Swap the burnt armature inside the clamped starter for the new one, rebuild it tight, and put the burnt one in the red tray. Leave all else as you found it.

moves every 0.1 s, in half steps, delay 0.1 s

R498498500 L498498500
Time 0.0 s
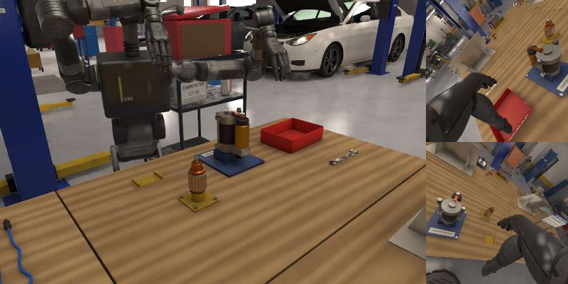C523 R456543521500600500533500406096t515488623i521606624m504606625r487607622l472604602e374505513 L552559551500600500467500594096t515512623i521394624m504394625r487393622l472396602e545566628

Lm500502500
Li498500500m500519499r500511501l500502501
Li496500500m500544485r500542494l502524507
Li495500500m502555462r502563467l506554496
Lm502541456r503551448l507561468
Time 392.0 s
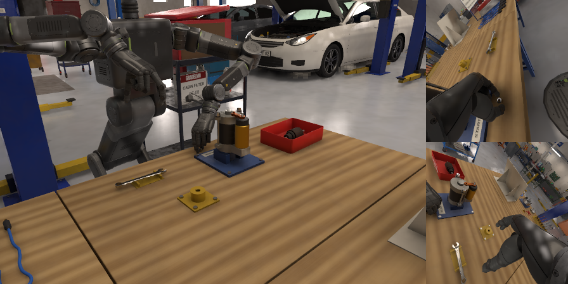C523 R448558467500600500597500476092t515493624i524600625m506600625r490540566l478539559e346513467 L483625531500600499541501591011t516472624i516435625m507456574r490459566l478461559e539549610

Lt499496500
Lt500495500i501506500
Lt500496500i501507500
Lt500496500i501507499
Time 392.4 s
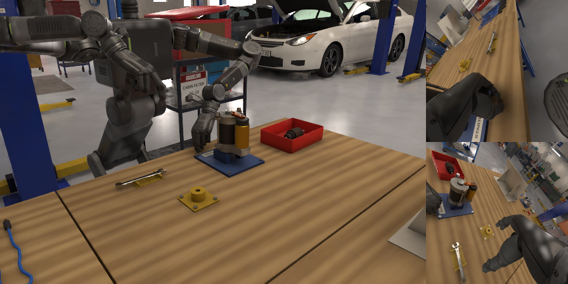C523 R448558467500600500597500476092t515493624i524600625m506600625r490540566l478539559e346513467 L483625531500600499541501591005t515467624i516438626m507456574r490459566l478461559e539549610

Lt500496500i501509499
Lt500498499i500506498
Lt501493498i502510497m500500499r500500499l500500499
Lt502487495i503515494m500500497r500500497l501500497
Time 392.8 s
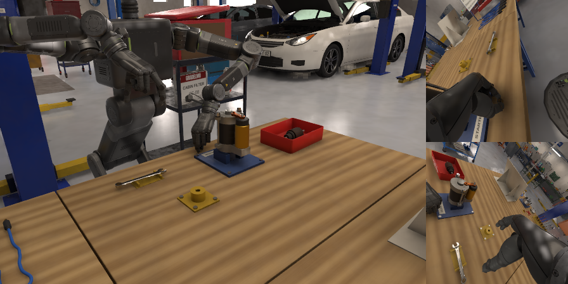C523 R448558467500600500597500476092t515493624i524600625m506600625r490540566l478539559e346513467 L483625531500600499541501591002t515466625i516442626m507456574r490459566l478461559e539549610

Lt502485495i503516494
Lm500500497r500500497
Lm500500497r500500497l500500498
Lm500500497l500500498
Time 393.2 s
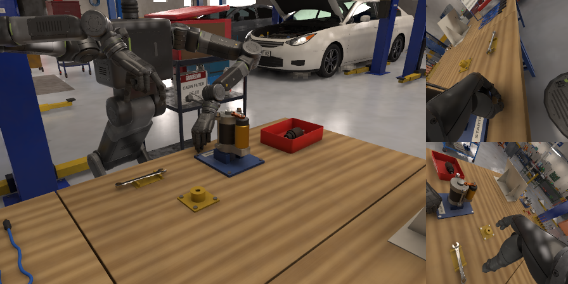C523 R448558467500600500597500476092t515493624i524600625m506600625r490540566l478539559e346513467 L483625531500600499541501591001t515465624i516443626m507456570r490459562l479461556e539549610

Lm500500497r499500497l500499498
L501502504
L501492504m500500497r500499497l500499498
L501480504
L502460502500498498500m500500497r500499498l500499498
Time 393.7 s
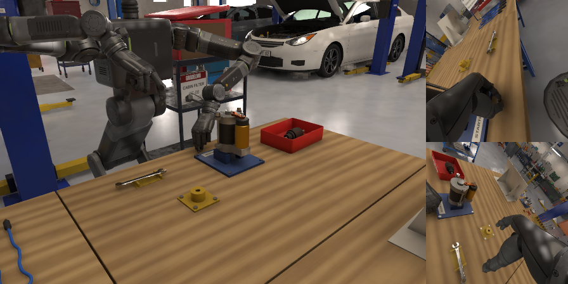C523 R448558467500600500597500476092t515493624i524600625m506600625r490540566l478539559e346514467 L483625531500600500541500591001t515465624i517443626m507456567r490459559l479459553e539548611

L500446502500492500500
L500440502500476500500
L500440500500458500500m500499498r500499499l500499499
L500438502500442500500e498508498
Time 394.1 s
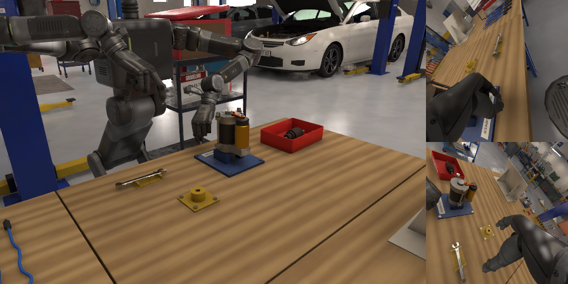C523 R448558467500600500597500476092t515493624i524600625m506600625r490540566l478539559e346513467 L483615531500600500534500594001t515465624i517443626m507456564r490458557l478459552e540545612

L500432502500430500500
L500424500500418500500
L500420500500410500500
L500416500500408500500e480494398
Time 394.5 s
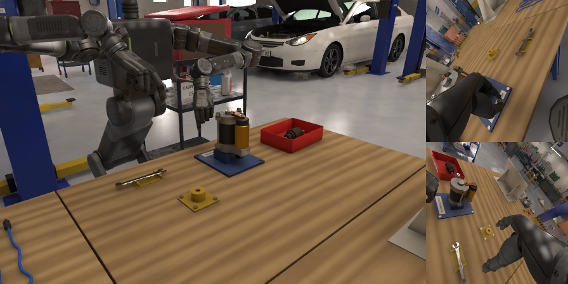C523 R448558467500600500597500476092t515493624i524600625m506600625r490540566l478539559e346514467 L483601531500600500485500599001t515465624i517443626m507455562r490458556l478458551e539547609

L500416500502408498500e475466379
L503418496502406498500e471424374
L509424491502408498500e465398389
L521432483502406498500e465378413
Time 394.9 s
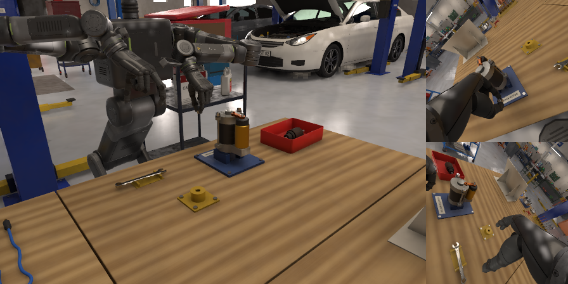C523 R448558467500600500597500476092t515493624i524600625m506600625r490540566l478539559e346513467 L484584531500600500427500568001t515465624i517443626m507455562r490458556l478458551e534541587

L533444473502406500500e463376437
Re500502500 L549458459502406500500e461384455
L563472445502408500500t503485495e455398463
L580486430500410500500e448416459
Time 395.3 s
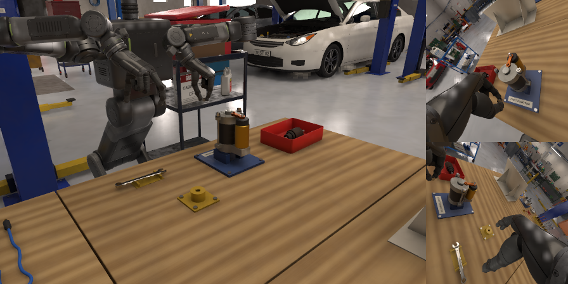C523 R448559467500600500597500476092t515493624i524600625m506600625r490540566l478539559e346514467 L488573526500600500401500516001t515465624i517443626m507455562r490458556l478458551e527516573

L589498423500414500500e442438454
L589500423498420500500e440466446
L580498428498428498500e450514444
L566500442498440498500e467556450
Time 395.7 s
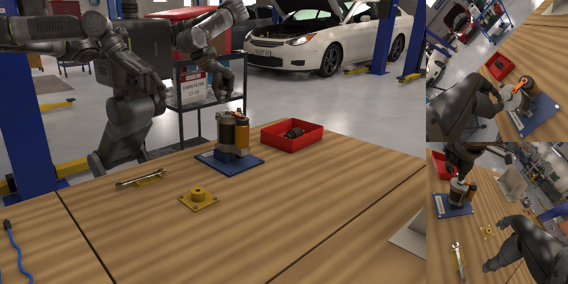C523 R448558467500600500597500476092t515493624i524600625m506600625r490540566l478539559e346513467 L507571509499600501415500447001t516465624i517443626m507455562r490458556l478458551e515503564

L556506456498452500500e473572451
L541514470498464500500e474560461
L527520482500476500500
L511514494
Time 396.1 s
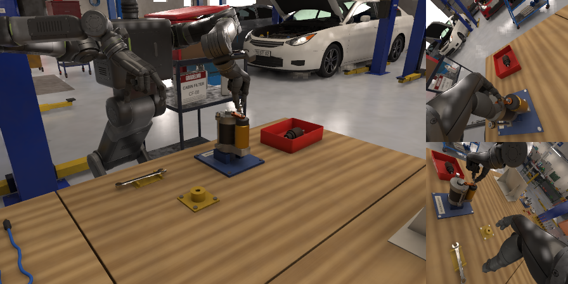C523 R448559467500600500597500476092t515493624i524600625m506600625r490540566l478539559e346513467 L519573498499600501441500420001t516465624i517443626m507455562r490458556l478458551e509515554

L504504501498498498500
hold
hold
L499502504498500498500
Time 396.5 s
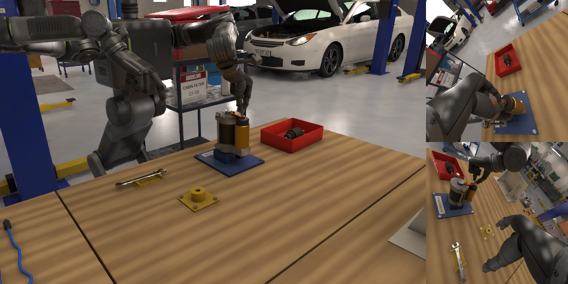C523 R448558467500600500597500476092t515493624i524600625m506600625r490540566l478539559e346514467 L520575496500600500444500417001t516465624i517443626m507455562r490458556l478458551e507517552

hold
L499502504500500498500
L499500504
L499504504
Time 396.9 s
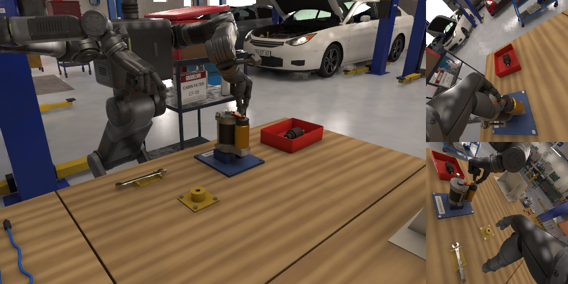C523 R448558467500600500597500476092t515493624i524600625m506600625r490540566l478539559e346514467 L520575496501600500444501417001t516465624i517443626m507455562r490458556l478458551e507517553

L499508504
L499510504
L500510502
hold
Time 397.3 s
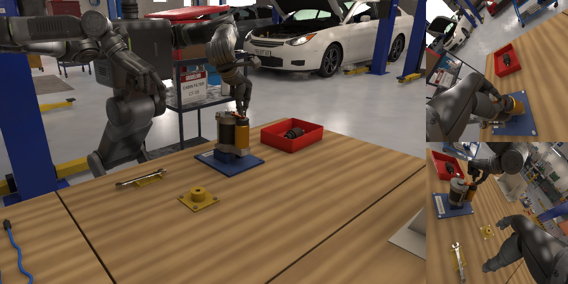C523 R448558467500600500597500476092t515493624i524600625m506600625r490540566l478539559e346514467 L520577497501600500444501417001t516465624i517443626m507455562r490458556l478458551e507518552

hold
L500500502500546500500e530502525
L502500502498592500500e559480552
L502500502498614502500
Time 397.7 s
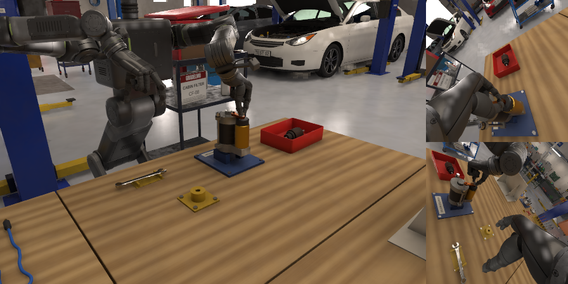C523 R448558467500600500597500476092t515493624i524600625m506600625r490540566l478539559e346514467 L520578496502600501436502424001t516465624i516442626m507455562r490458556l478458551e509519554

L499500504500618500500e560462570
L499502504500616500500
L500500502500616500500
L500500502500616502500
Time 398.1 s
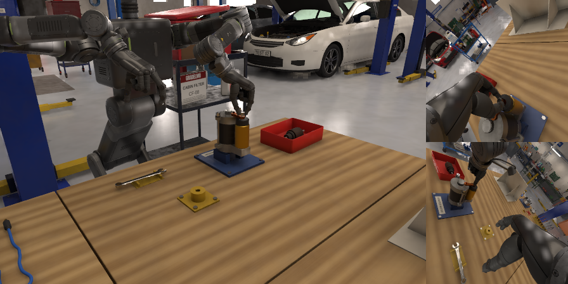C523 R448558467500600500597500476092t515493624i524600625m506600625r490540566l478539559e346513467 L520578497501600499400501497001t517465624i516443626m507455562r490458556l478458551e523512568

L500500502500616502500
L500502502500612502500e543508586
L497502504498608500500
L497500504498598502500
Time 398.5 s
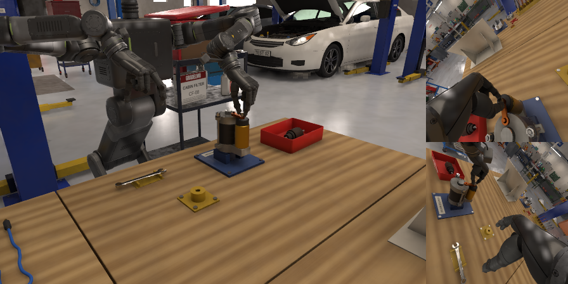C523 R448558467500600500597500476092t515493624i524600625m506600625r490540566l478539559e346513467 L521578496500600499430500572001t517465624i516442626m507455562r490458556l478458551e534512587

L499502504500588502500
L500502502500580502500
L500500502500574502500
L500500502500572502500
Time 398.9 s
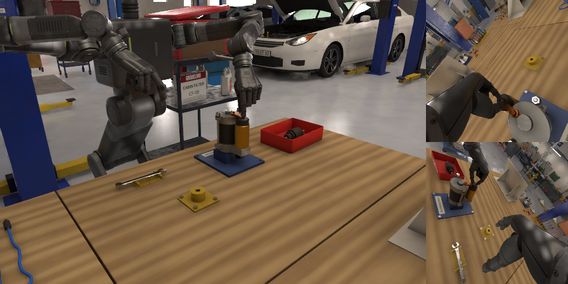C523 R448558467500600500597500476092t515493624i524600625m506600625r490540566l478539559e346513467 L520578496499600499489500599001t516464624i516442626m507455562r490458556l478458551e538516596

L500500502500570502500
L500502502500576502500
L499502504500584502500
L499502504502590500500t500486495
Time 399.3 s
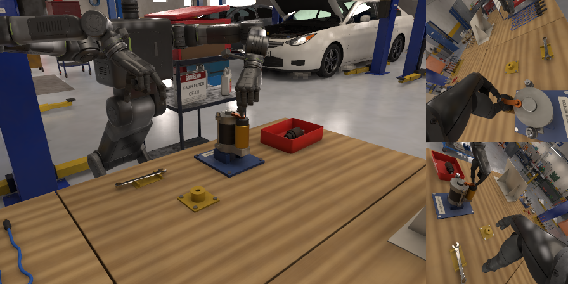C523 R448558467500600500597500476092t515493624i524600625m506600625r490540566l478539559e346513467 L521578496499600500540501591001t517465624i516442626m507455562r490458556l478458551e538525595

L500502502502602500500
L500502502502608500500
L499502504502602502500e435498388
L499502504502592500500
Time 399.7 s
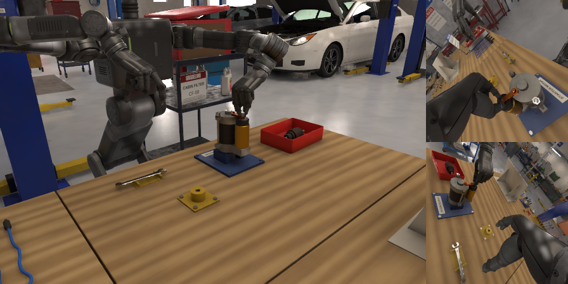C523 R448558467500600500597500476092t515493624i524600625m506600625r490540566l478539559e346513467 L521578496499600500586500551001t517464624i516442626m507455562r490458556l478458551e531532578

L499500504502570500500t500492498i501509497
L499500504502536500500t500499500i500501500
Lt500501500i500499500
Lt500501500i500498500
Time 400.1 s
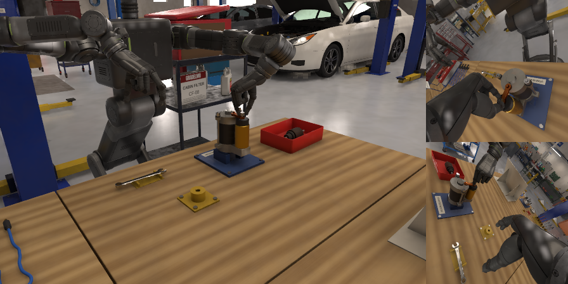C523 R448559467500600500597500476092t515493624i524600625m506600625r490540566l478539559e346513467 L520578496499600501600501496002t516465624i516442626m507455562r490458556l478458551e518530561

L501498504502484500500t500502500i500498500
L499498504500452500500t500503500i500498500
L499496504500424500500t499505500i499494499m500500502r500502502l500501501e572504594
L501496506500406500500t499503500i499496499m500501507r500502506l501502505
